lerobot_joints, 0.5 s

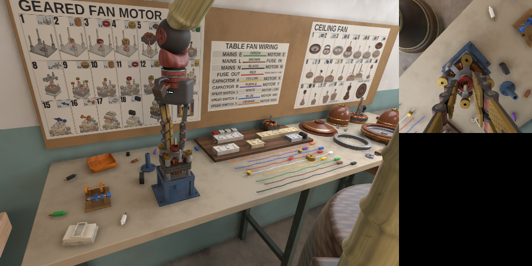R joints -50 15 33 90 0 42 66, 393 433 177, 0 -1 -100, 27 96 -1, 26. Torso joints 273. Camera -174 368 459, 91 -1 -41, 1 -100 4
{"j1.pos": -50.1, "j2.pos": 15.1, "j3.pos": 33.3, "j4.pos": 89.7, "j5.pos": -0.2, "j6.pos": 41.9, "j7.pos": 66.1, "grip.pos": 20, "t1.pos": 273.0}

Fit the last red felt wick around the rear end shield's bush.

{"j1.pos": -50.1, "j2.pos": 15.9, "j3.pos": 33.5, "j4.pos": 89.4, "j5.pos": -0.2, "j6.pos": 41.4, "j7.pos": 70.6, "grip.pos": 12, "t1.pos": 273.0}
